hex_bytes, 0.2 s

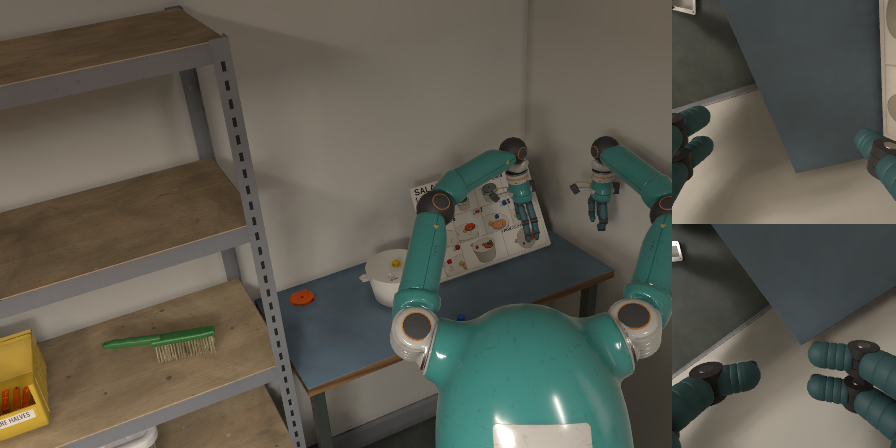R 643 1000 1660, 0 100 0, 15 0 99, 28, tips 0 -23 130, 12 23 131, -12 22 130. L 426 954 1620, 17 99 1, -4 0 100, 100, tips 0 59 145, 12 -58 147, -12 -58 147. Base. Camera 1170, -5 48 88, 99 11 0

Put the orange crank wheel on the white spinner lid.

800800800800800800C5D80080080080080080080080080098382D7BC7F682778F5F580075780180089280180089E801800800800
